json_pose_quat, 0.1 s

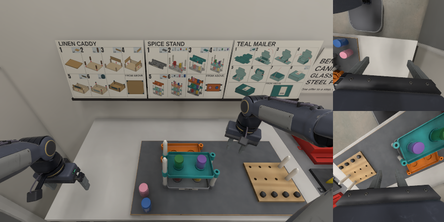R 431 -277 258, 0 1 -100, 40 91 1, 37. L 298 348 218, 0 0 -100, 0 100 0, 110. Base. Head 0 41. Camera 56 0 788, 75 0 -66, 0 -100 0
{"right": {"position": [0.431, -0.277, 0.258], "rotation": [0.000, 0.206, 0.979, 0.005], "gripper": 0.037}, "left": {"position": [0.298, 0.348, 0.218], "rotation": [0.001, 0.000, -1.000, 0.000], "gripper": 0.110}, "base": [0.000, 0.000, 0.000], "head": [0.001, 0.716]}

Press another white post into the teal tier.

{"right": {"position": [0.441, -0.329, 0.243], "rotation": [0.000, 0.176, 0.984, 0.000]}, "left": {"position": [0.299, 0.348, 0.217]}, "head": [-0.002, 0.717]}
